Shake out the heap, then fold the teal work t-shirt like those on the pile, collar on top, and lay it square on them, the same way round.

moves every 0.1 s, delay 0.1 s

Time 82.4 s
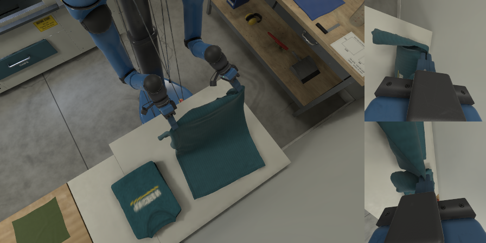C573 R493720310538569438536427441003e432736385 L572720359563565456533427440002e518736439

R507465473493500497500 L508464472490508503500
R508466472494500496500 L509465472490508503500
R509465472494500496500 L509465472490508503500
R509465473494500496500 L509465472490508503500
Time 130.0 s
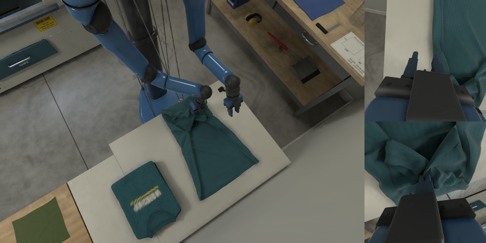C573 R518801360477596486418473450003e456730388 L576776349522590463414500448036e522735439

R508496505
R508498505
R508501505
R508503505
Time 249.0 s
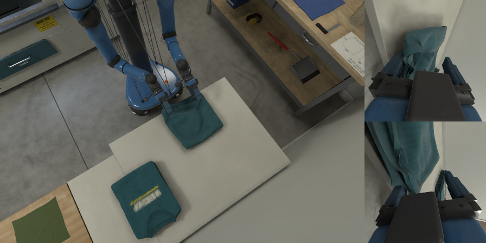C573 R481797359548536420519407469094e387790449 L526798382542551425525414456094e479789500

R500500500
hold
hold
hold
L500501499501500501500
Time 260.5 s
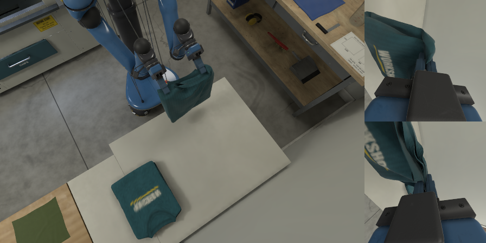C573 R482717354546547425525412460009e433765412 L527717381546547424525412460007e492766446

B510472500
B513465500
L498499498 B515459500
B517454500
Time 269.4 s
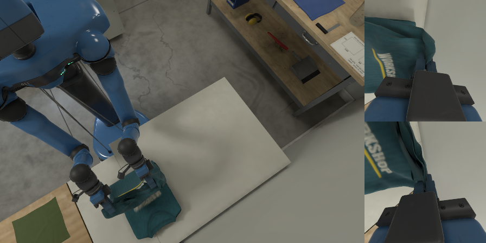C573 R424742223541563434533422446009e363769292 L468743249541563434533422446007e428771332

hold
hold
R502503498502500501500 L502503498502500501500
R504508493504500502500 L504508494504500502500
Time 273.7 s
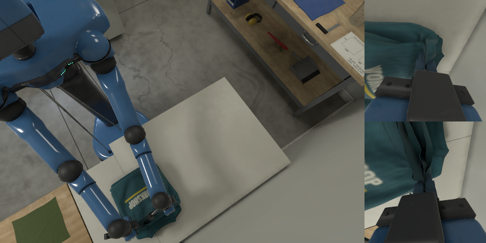C573 R440789196512597481551477417009e378725265 L484790223512598481551478417007e445732307

hold
hold
L500501500
hold
hold
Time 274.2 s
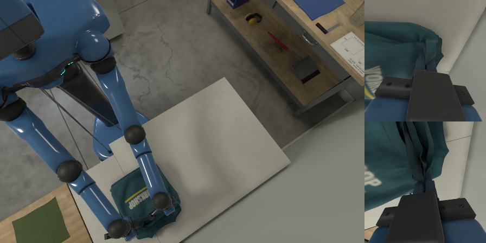C573 R440789196512597481551477417009e378725265 L484790223512597481551477417007e445732307

R500500499
hold
R501500499
hold
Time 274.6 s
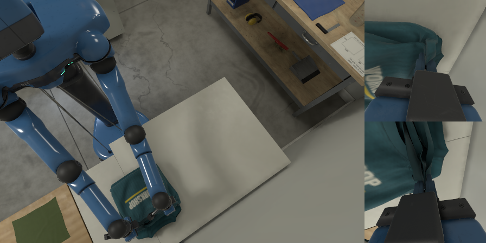C573 R440789195512597481551477417009e379724264 L484790223512597481551477417007e445732307

hold
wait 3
R500500500500500500517 L501500500500500500519
hold
L500501500
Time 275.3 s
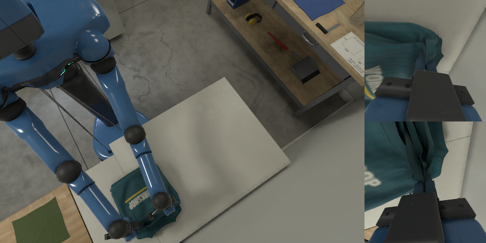C573 R440789195512597481551477417012e379723264 L484790223512597481551477417007e445732307

hold
hold
hold
hold
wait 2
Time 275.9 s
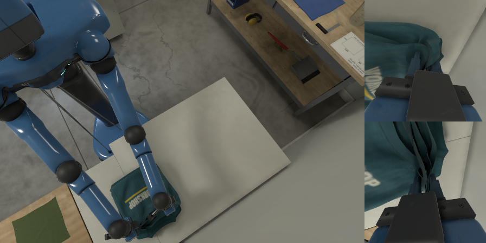C573 R440789195512597481551477417026e379723264 L484790223512597481551477417026e445732307

hold
L500499499
hold
hold
hold
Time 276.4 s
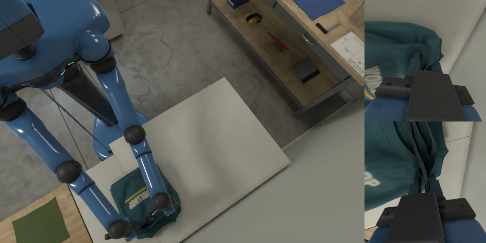C573 R440789195512597481551477417026e379723264 L484790222512597481551477417026e445732307

hold
R501499498499500499538 L501499498499500499538
R502498496497500498500 L503498496497500498500
R503498494496500498500 L504497493496500498500
R505497492496500497500 L505497492496500497500
R506495490495500497500 L506496490495500497500
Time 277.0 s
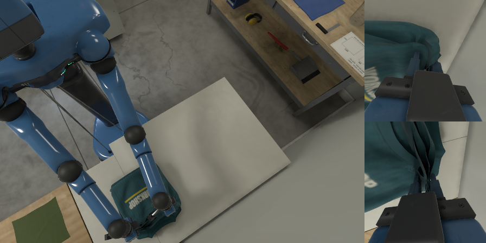C573 R441789194514596477550473418026e378725265 L485789221514596477550473418036e445732307

R506496490495500497500 L506497490495500497500
R507496491495500497500 L507495491495500497500
R506496491494500497500 L506496491494500497500
R506496491495500497500 L506496490494500496500
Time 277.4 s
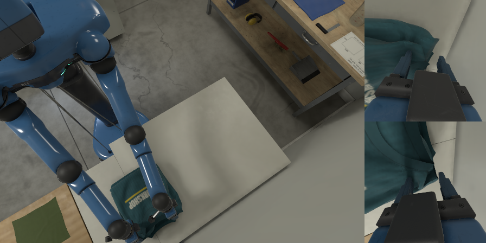C573 R444787189518594470549465420064e379724264 L488788216518594470549465420064e445731307

R506496491495500497500 L505496491495500497500
R505495492496500497500 L504496493497500498500
R503499495498500498500 L504498495498500498500
L502498497498500499500
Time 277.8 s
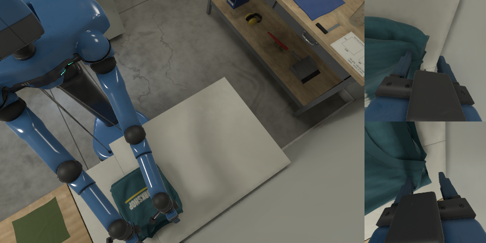C573 R447786186522590464547457423064e379724264 L490786212522591464547458423064e445731307

R500499499499500500500
hold
hold
hold
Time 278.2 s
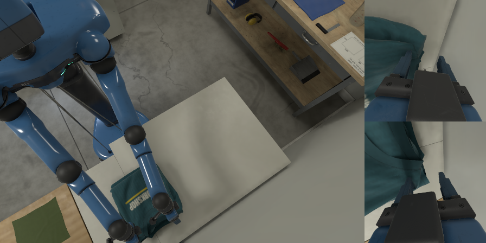C573 R447785185523590462547456423064e379723264 L491786212523590462547456423064e445731307

hold
R500492500499500499530 L499492500499500499530
R500483501 L499483501
R498475504498500499500 L498474504498500499500
R496468506496500498500 L497467507496500498500
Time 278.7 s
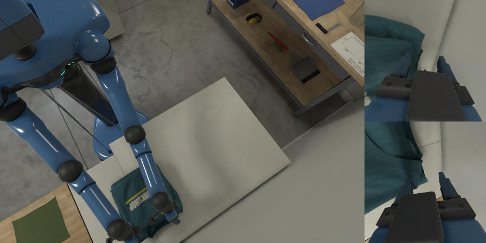C573 R447782185524589462546455424064e378727265 L491783212523589461547455424064e444733307

R493468511496500498500 L496467512496500498500
R491469515497500498500 L494469517497500498500
R489472518497500498500 L494472521497500498500
R488475520497500498500 L494474523497500498500
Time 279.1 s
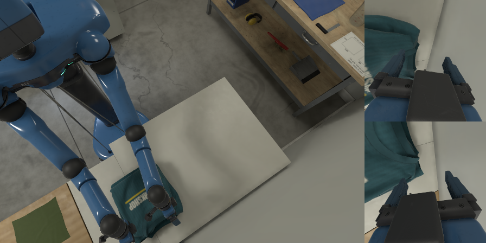C573 R444768189526586457545449426094e375739269 L489768217526586456545449427094e443743312

R487476521497500498500 L494475524497500498500
R487477521496500498500 L493476525497500498500
R486478522496500498500 L493478527497500498500
R485479523496500498500 L493479528496499497500
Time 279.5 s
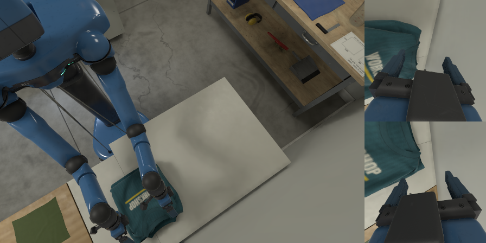C573 R438756199530582451543443430094e372751276 L486756229529582451543443430094e441753318

R485481523496500498500 L494481529496499497500
R484483524496500498500 L494482530496500497500
R483484524496500498500 L494484530496500497500
R484486524496500498500 L494486530496500498500
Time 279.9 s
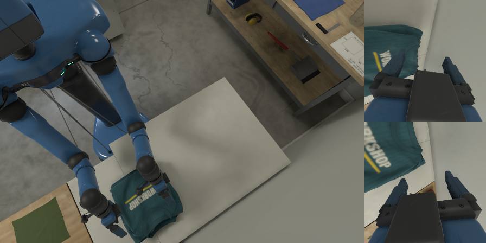C573 R432748209533578447541438433094e370757280 L483748240533578447541437433094e440759323

R487489520497500498500 L495490525497500499500
R491493514498500498500 L497494518498500499500
R495497507 L499497509
hold
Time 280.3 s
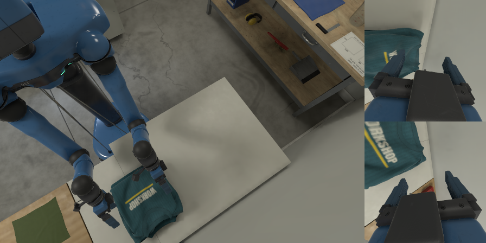C573 R425743218536574443539433437094e367762285 L481743252535574442539433437094e439764328

hold
L500500500
R499500499500500501472 L500500500500500500472
R496503494502500502500 L505503499502500501500
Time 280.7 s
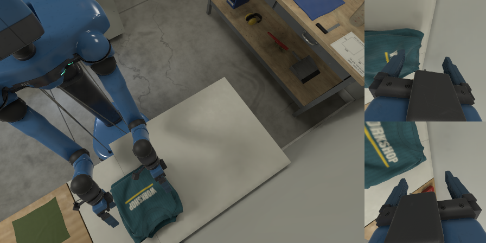C573 R425743218535574443539433437094e367762284 L481743252535574443539433437094e439764328

R493507487505500503500 L512507497505500503500
R490512478509500505500 L519512494509500505500
R487516473511500507500 L523516493512500507500
R488518474512500507500 L522518493513500508500
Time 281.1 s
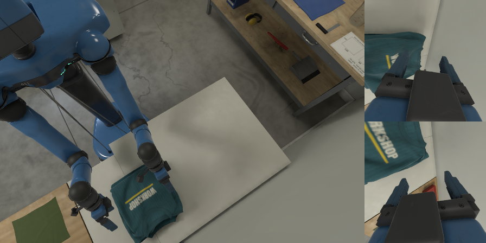C573 R422747211530582451543442430076e366757277 L487748250530582451542442430066e444758325

R489520477513500508500 L520519493513500508500
R490522480514500508500 L518522494513500508500
R491525482514500508500 L516525494513500508500
R494527485513500508500 L513527493513500508500
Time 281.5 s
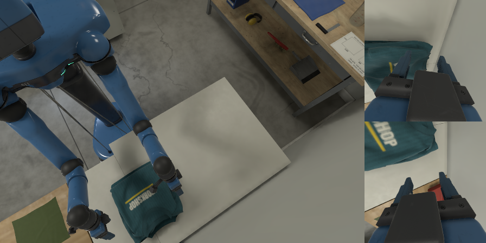C573 R418756201521592467548461422066e365751270 L495756247520592467548461421066e450750321

R496527488512500508500 L511527494512500508500
R497522493510500506500 L507522497510500506500
R499515497507500504500 L504515500507500504500
R500507500503500502500 L501507501503500502500
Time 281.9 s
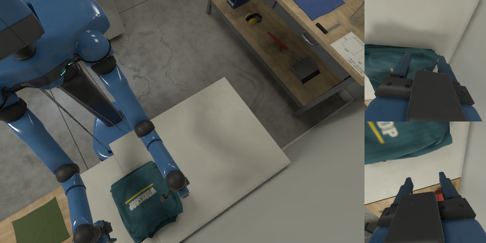C573 R416769196509599486552484416066e366740263 L500769244508599486551484416066e455738315

R500501501501500501500
hold
hold
hold
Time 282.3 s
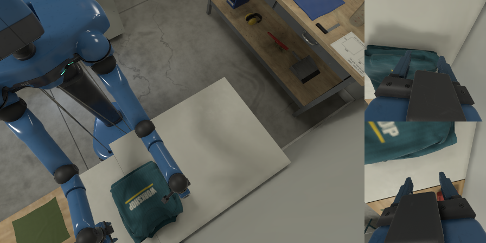C573 R416770196507599488552486416066e367739263 L500770245507599487552486416066e455738315

R500505500e500506501 L500505500e500504499
R499513500e500514500 L500513500e500512499
R499520501e500521501 L500520500e500519500
R500523500e499523501 L500524500e499521500
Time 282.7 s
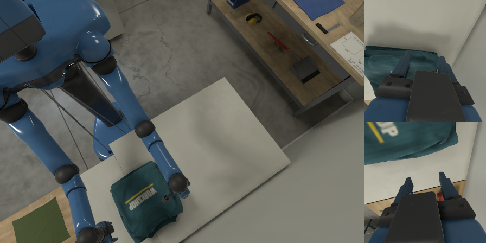C573 R415774196507599488552486416066e367745263 L500774245507599488552486416066e455743315

R501523500e500521501 L500523500e499521500
R500520500e500520500 L500520500e500520500
R500514500e501519499 L499514501e500518499
R500506500e501511499 L499506501e500511499
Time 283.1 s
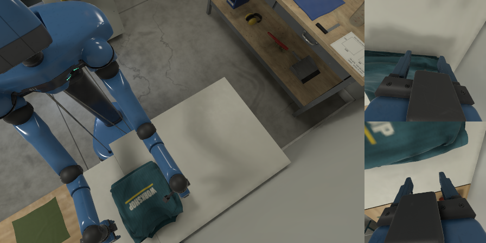C573 R416784196507599488552486416066e367754263 L501784245507599488552486416066e455752315

hold
L500499500
hold
hold
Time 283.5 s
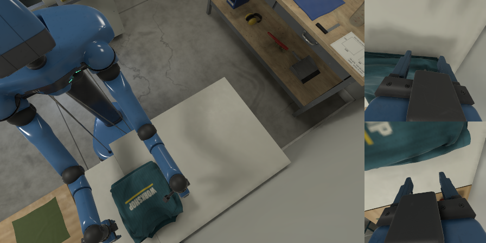C573 R416784195507599488552486416066e367754263 L500784245507599487552485416066e455753315

R500507500 L501507498501500500500
R501514499501500501500 L502514496502500501500
R502522498503500502500 L502521494503500502500
R504527498503500502500 L503527492503500502500
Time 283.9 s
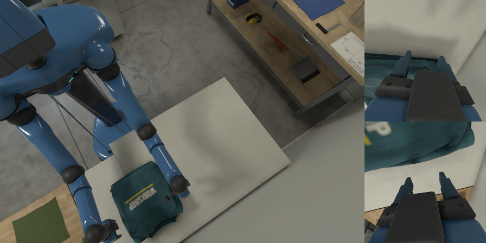C573 R416789195506599489552488415066e367754262 L501789243506599490552488415066e455750314

R504530498503501502500 L502530492503500502500
R504529498502501501500 L500529493503500501500
R504523499501500500500 L499523494
R503516501 L498515496500500500500
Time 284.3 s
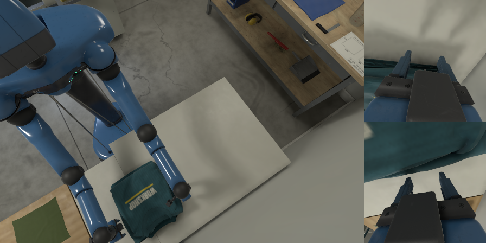C573 R418801194504600493551493415066e368752262 L502801240504600494552493415066e457742311

R502507501 L499508498
hold
R500500500
hold
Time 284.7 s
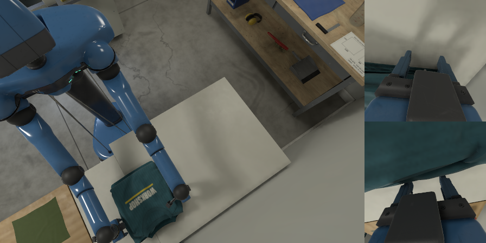C573 R419805194504600494552493415066e368751262 L501805239504600495552494415066e457737310

L499500500
R501499501 L498499499
R503499502 L497499498
R505499504 L495499497
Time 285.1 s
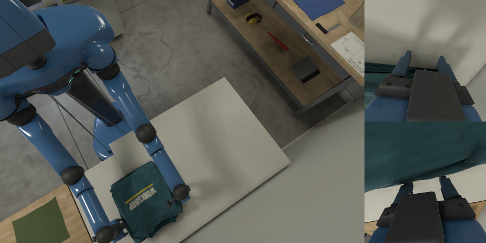C573 R419805195504600494552493415066e369751262 L501805239504600495552493415066e457737310

R506498504 L493499496
R506497504 L493497496
R505496503 L494495497
R504495503 L494494497
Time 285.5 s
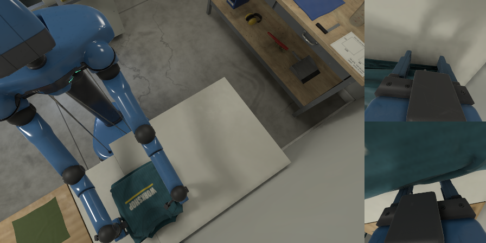C573 R422804196504600494552493415066e370750263 L498804237504600494552493415066e455738309

R504494503 L494494497
R504493502 L495493497
R503493502 L495493498
R503494503 L495493498
